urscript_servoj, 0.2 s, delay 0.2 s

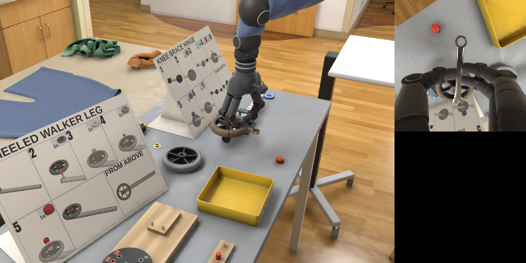R joints 119 38 -120 110 -72 18 85, 726 -219 943, -1 0 -100, 27 96 0, 6, tips 0 -16 159, 15 12 160, -15 12 160. Torso joints 605. Base. Camera 116 740 1585, 55 -66 -51, -77 -64 1
servoj([2.0811, 0.6627, -2.1012, 1.9281, -1.2508, 0.3062, 1.4832])
rq_move(245)
set_thumb([0.000, -0.016, 0.159])
set_index([0.015, 0.012, 0.160])
set_middle([-0.015, 0.012, 0.160])
set_torso([0.605])
set_base([0.000, 0.000, 0.0000])

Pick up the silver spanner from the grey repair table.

servoj([2.0529, 0.6433, -2.1409, 1.8786, -1.2005, 0.2862, 1.2158])
rq_move(255)
set_thumb([0.000, -0.007, 0.154])
set_index([0.015, 0.006, 0.157])
set_middle([-0.015, 0.006, 0.157])
